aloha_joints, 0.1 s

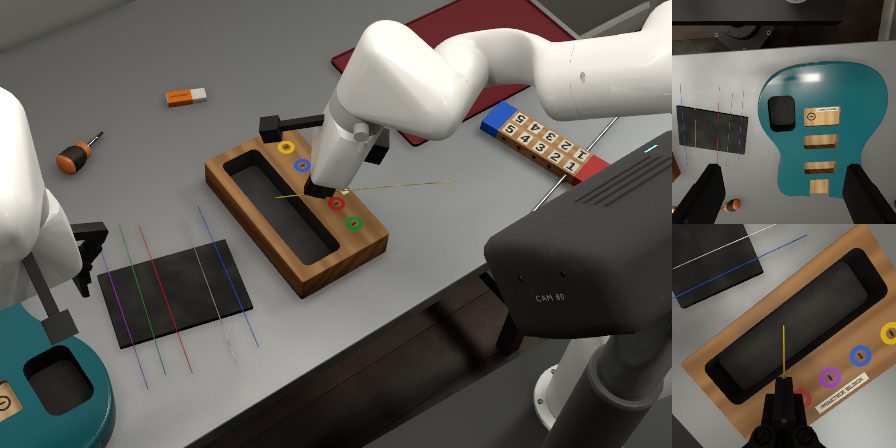R joints 57 -18 -28 138 -3 44 -26, 439 -118 114, 15 21 -97, 83 -56 1, 0. L joints 58 -45 -28 119 -20 101 -147, 338 298 288, 0 0 -100, 0 100 0, 89. Camera -248 387 1164, 47 -37 -80, -54 -84 7
[1.005, -0.784, -0.497, 2.084, -0.350, 1.764, -2.573, 1.00, 0.986, -0.310, -0.497, 2.406, -0.051, 0.774, -0.455, 0.00]

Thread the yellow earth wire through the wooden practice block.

[1.005, -0.784, -0.497, 2.084, -0.350, 1.765, -2.573, 1.00, 0.989, -0.392, -0.590, 2.419, -0.090, 0.932, -0.826, 0.00]
